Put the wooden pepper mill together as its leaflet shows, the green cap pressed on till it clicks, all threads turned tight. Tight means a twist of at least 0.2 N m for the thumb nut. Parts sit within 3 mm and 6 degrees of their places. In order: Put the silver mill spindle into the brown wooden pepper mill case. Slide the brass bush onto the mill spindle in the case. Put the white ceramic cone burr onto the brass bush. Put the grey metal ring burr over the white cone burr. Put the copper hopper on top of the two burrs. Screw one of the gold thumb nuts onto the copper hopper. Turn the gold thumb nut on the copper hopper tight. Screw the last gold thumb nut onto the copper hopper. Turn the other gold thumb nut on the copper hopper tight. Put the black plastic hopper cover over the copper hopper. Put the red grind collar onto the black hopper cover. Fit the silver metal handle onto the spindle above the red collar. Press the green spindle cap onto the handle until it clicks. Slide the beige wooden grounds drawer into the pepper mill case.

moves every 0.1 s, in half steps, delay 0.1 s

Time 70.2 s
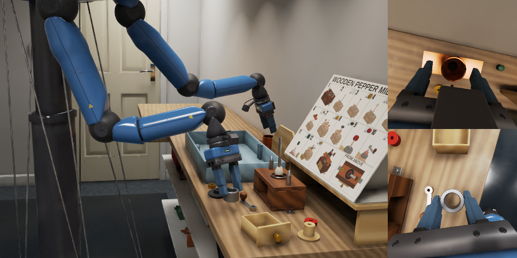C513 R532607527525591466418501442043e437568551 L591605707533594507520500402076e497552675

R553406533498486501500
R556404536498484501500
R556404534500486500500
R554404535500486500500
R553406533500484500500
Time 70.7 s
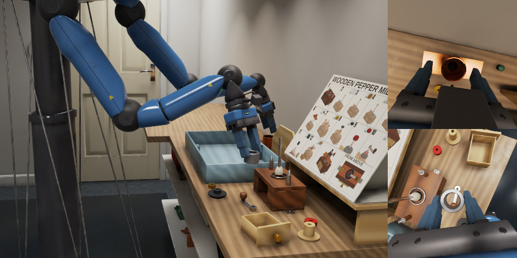C513 R547581537529591469427500432043e454560553 L591605708533594507520500402076e497552675

R551418533500484500500
R551436533500484500500
R556456536502484499500
R558476535502486499500
R548494530499490498500
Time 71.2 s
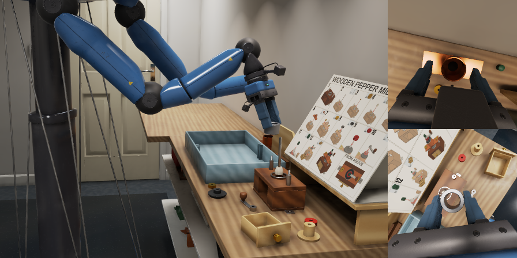C513 R562564546533591474438500421043e470547556 L591605708533594507520500402076e497552675

R533510523499492498500
R516530511499494498500
R506548504
R501564502
R500570500
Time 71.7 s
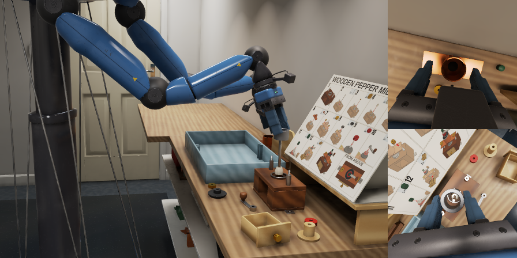C513 R569572550535591475443499418043e473544558 L591605708533594507520500402076e497552675

R500574500
R502572499
R502564499
R498552501
R498526501
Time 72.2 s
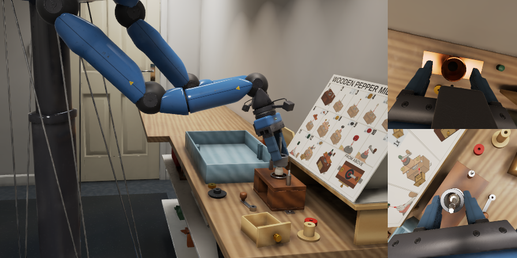C513 R569592550534591475443499418043e470547558 L591605708533594507520500402076e497552675

R498506501
hold
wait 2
R500502500
R500506500
R500508500
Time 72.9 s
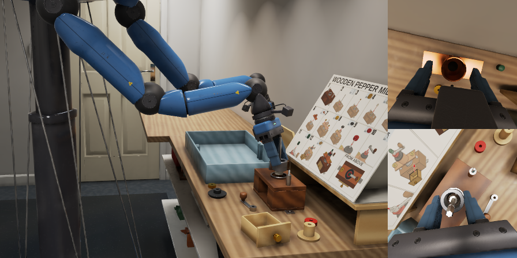C513 R569594550535590475443500418043e469548558 L591605708533594507520500402076e497552675

R498510501503500501500
R498510501
R500508500500500500500
R500508500
R498508501
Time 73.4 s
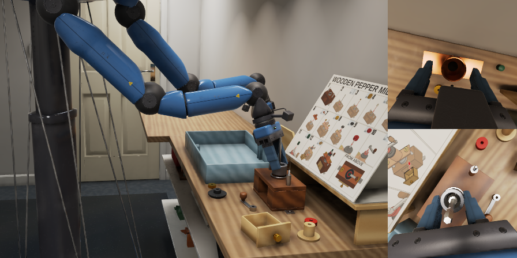C513 R569598550534591476443500418043e470548558 L591605708533594507520500402076e497552675

R498508501
R500510500
R500506500
R498502501
R498498501
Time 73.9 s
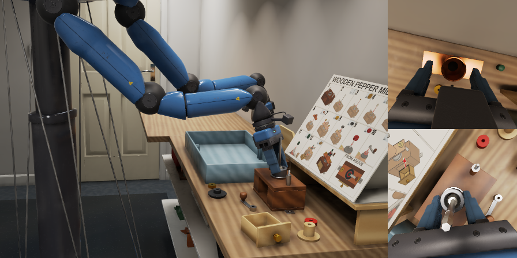C513 R569600550534591476443500418043e470548558 L591605708533594507520500402076e497552675

hold
R500498500
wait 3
R499500498500500500510
R499500498500500500509
hold
hold
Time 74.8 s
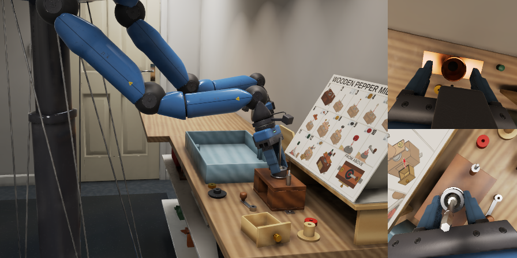C513 R569600550534591476443500418043e470548558 L591605708533594507520500402076e497552675

hold
hold
R498488501
R497468503
R490456508
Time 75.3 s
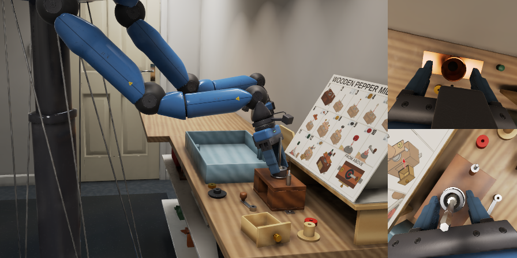C513 R569599550534591476442500418052e469548558 L591605708533594507520500402076e497552675

R476458517
R465464522 L501506496500500500508
R458470525 L501520489500502500500
R455482517504504499490 L502522487
R454496503509514495500
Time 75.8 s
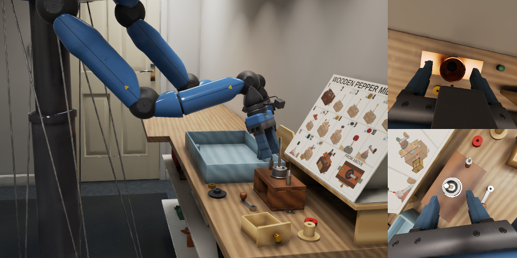C513 R562589555534591476443500418052e464552560 L592607706533594507520500402081e497552675

R443508487514524491500
R422516476518534485500
R408522470523540480500
R400524466521542476500
R402522465519544475500
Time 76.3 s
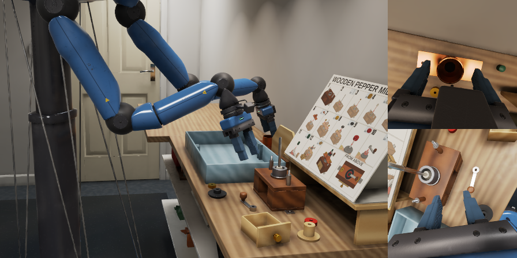C513 R544591551540590480425519436042e445565556 L592609705533594507520500402084e497552674

R406522466517542475500
R418520470513536477500
R437516475510530480500
R458510482506520487500
hold
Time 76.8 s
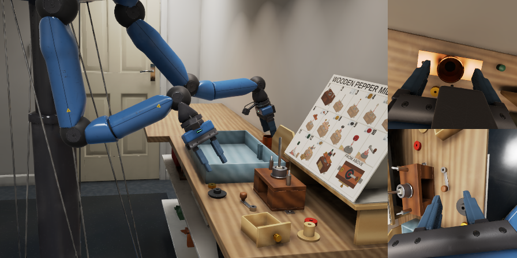C513 R520596543552582477416545471042e414574553 L592609706533594507520500402084e497552674

R497500499
hold
hold
hold
hold
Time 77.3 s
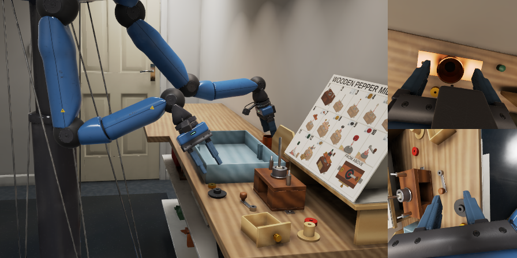C513 R518597542553581476416547474042e411574553 L592609706533594507520500402084e497552674

hold
L498498501
R500500500
hold
hold
L500516500499500498492
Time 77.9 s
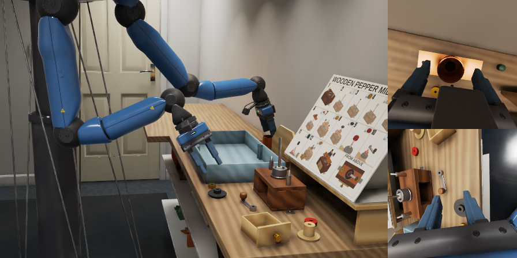C513 R518597542553581476416547474042e411574553 L592609706533594507520500402084e497552674

L501532502
L501540502500498500500
L503534503
L503520501
L500504500
